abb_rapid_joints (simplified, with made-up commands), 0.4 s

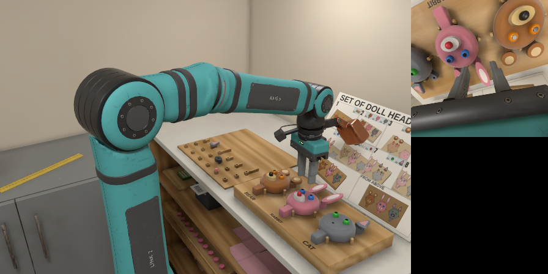R joints -21 -7 114 -1 73 19, 539 181 115, 0 -1 -100, -4 100 -1, 38. Base. Camera -10 -617 666, 28 87 -41, 95 -32 -3
MoveAbsJ [-21.0,-7.0,113.8,-0.6,73.3,18.6], v10, fine, tool0;
g_MoveTo 38.0;
Set_base [0.0,0.0,0.0];

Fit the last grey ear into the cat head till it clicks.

MoveAbsJ [-32.7,-4.6,111.6,-0.2,72.8,24.4], v300, fine, tool0;
Set_base [0.1,0.3,0.0];
